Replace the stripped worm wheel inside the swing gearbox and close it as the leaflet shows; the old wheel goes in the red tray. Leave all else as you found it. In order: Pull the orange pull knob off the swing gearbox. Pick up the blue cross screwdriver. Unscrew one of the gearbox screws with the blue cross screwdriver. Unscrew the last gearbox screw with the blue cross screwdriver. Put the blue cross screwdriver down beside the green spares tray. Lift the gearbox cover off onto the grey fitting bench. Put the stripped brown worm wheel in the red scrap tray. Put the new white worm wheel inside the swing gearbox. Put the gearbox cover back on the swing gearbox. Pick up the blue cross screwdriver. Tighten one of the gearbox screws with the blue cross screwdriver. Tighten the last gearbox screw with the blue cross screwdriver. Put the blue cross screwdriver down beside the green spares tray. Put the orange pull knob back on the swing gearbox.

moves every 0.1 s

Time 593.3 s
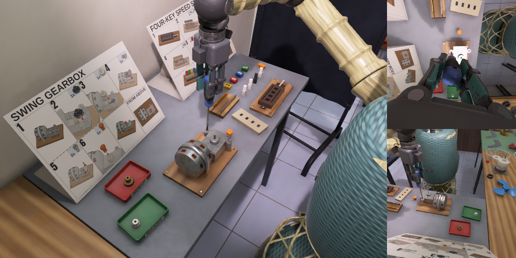C546 R508624415500600500561500420031e582595506

hold
R500502499501523500500e504491498
R500502499501545500500
R500502499501552500500e513475494
R500501499501553500500
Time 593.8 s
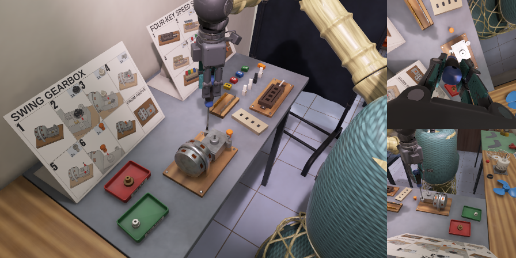C546 R508624415500600500511500401031e586588505

R500501499501554500500e513474491
R500501499501554500500
R500501499501555500500e513473488
R499501499501555500500
R499501499501555499500e513472484
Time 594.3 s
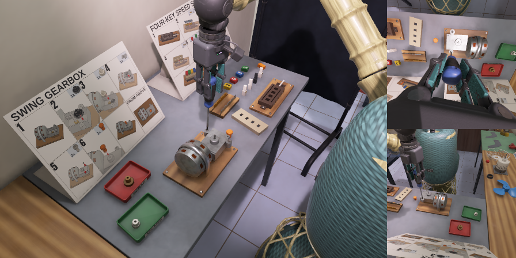C546 R508624414500600499420499440031e594573499

R499501500501555499500e513473483
R500501500502555500500e513472482
R500501500502555500500
R500501500502555499500e514469477
R500501501501556499500
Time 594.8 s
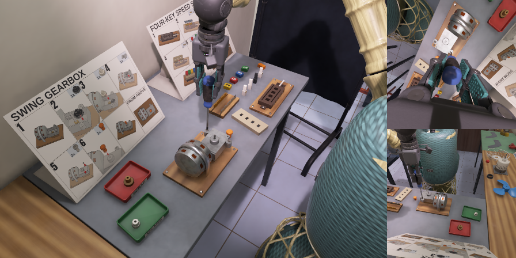C546 R508625414499600499409500541031e602557489

R500501501501558499500e514469471
R500501500502558499500
R500501500502558499500e513469464
R501501500502558499500
R501500500501557499500e513471459
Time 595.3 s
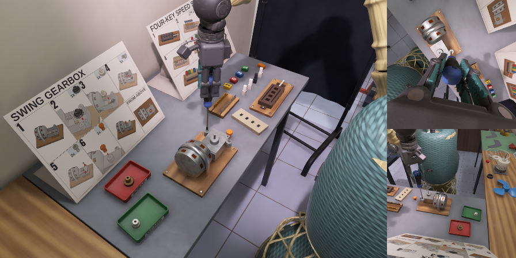C546 R508625415499600499497501600031e610541472

R501500499501557499500
R501500499502558499500e510473451
R501500499502558499500
R501500499501557499500
R501500499501557499500e507481442
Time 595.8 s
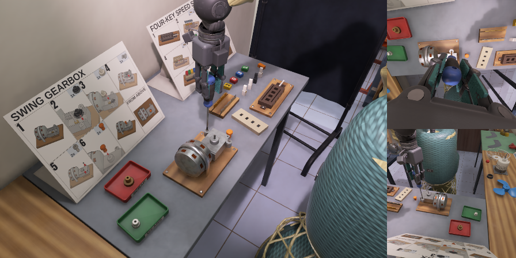C546 R508625415499600499588501548031e617527445

R500500499501551499500
R500500500501528499500
R500500500501508499500
hold
hold
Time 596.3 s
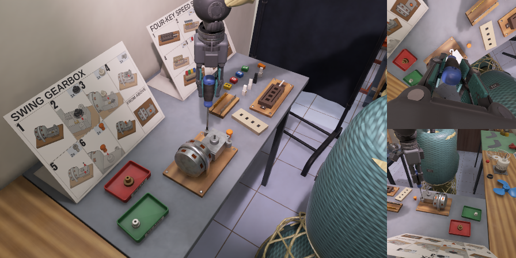C546 R508625414500600499600500502031e618523431

R501497500e500500505
R501495500501497500500e500503517
R500496501501482500500e497509535
R499498501500466500500e495514544
R499500500499458499500
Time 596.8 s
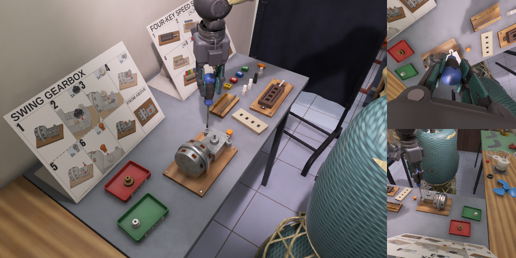C546 R508623415500600501596500529031e617526444

R500500499499451499500e491520548
R500500499500445500500
R500500501499443500500e488526549
R500500499499442499500
R499500499500442499500e484530542
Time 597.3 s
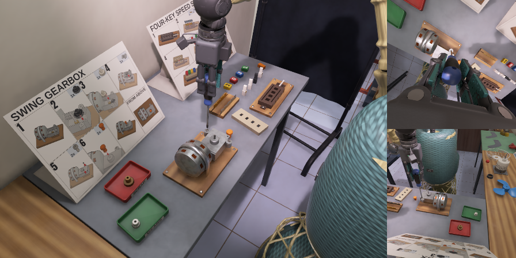C546 R508623415500600500524500597031e611539469

R500500499500445500500
R500500500499450500500e491520524
R500500499499455499500
R500500498500454499500e488522521
R500500500500448500500
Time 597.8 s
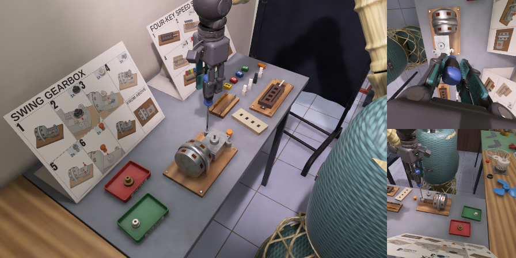C546 R508623414500600501434500575031e604552484

R500500501499444500500e485530526
R501500499499444499500
R500501498500445499500e483529520
R500500499500445500500
R500500500499445500500e485529517
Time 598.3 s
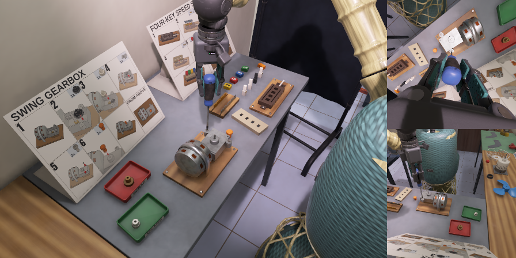C546 R508623415500600501403500478031e596567496

R500500500499445499500
R500500500500445499500e484529513
R501499499500445500500
R500500500500445500500e485527510
R500500500500446499500
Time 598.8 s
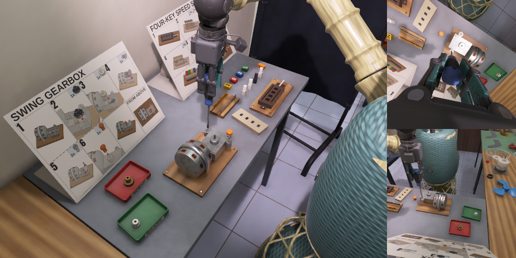C546 R508623415499600501472500404031e588583503

R500501499499447499500e485526507
R500500499499448500500e485527506
R500500501500449500500
R500500500500464500500e490517502
R500500499500485499500
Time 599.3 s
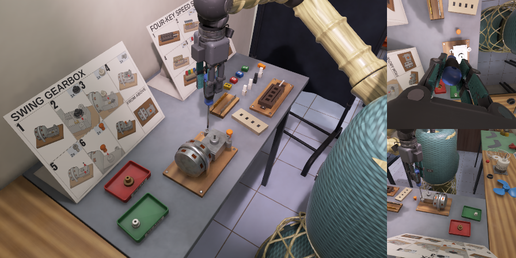C546 R508623415500600500558500419031e581596506

hold
R500499500500500500500
hold
R499500499
R497501498
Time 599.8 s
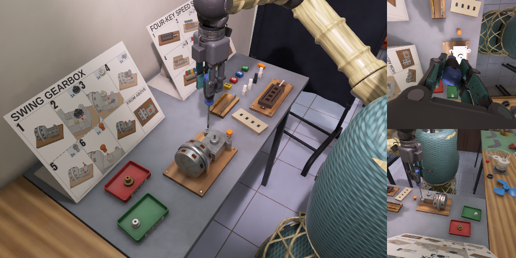C546 R508623415500600500560500420031e580596506

R497503499
R499505500
R500505500500516500500
R501502500500538500500e509485498
R501502500501550501500
